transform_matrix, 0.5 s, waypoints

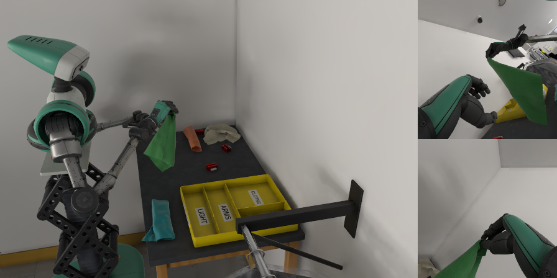R 441 -47 379, 63 65 -42, 30 30 91, 0, tips 16 41 125, 22 54 126, 4 53 126, -13 47 122, -27 49 109. L 396 137 191, 45 -76 -47, -24 41 -88, 44, tips 15 -17 124, 21 -76 125, 4 -77 125, -13 -78 122, -27 -79 109. Base. Camera 321 -1632 1069, 16 87 -47, 98 -19 -3
right matrix: -0.715 0.297 0.633 0.441 0.700 0.297 0.650 -0.047 0.005 0.907 -0.420 0.379; gripper: 0.000; thumb: 0.016 0.041 0.125; index: 0.022 0.054 0.126; middle: 0.004 0.053 0.126; ring: -0.013 0.047 0.122; little: -0.027 0.049 0.109
left matrix: -0.861 -0.237 0.450 0.396 -0.509 0.407 -0.759 0.137 -0.003 -0.882 -0.471 0.191; gripper: 0.044; thumb: 0.015 -0.017 0.124; index: 0.021 -0.076 0.125; middle: 0.004 -0.077 0.125; ring: -0.013 -0.078 0.122; little: -0.027 -0.079 0.109
base: 0.000 0.000 0.000

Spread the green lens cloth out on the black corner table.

right matrix: -0.716 0.299 0.631 0.443 0.698 0.297 0.651 -0.047 0.007 0.907 -0.422 0.378; thumb: 0.017 0.062 0.117; index: 0.020 0.042 0.121; middle: 0.005 0.046 0.123; ring: -0.013 0.048 0.122
left matrix: -0.862 -0.239 0.447 0.398 -0.507 0.407 -0.760 0.137 0.000 -0.882 -0.472 0.190
base: 0.001 0.000 0.000
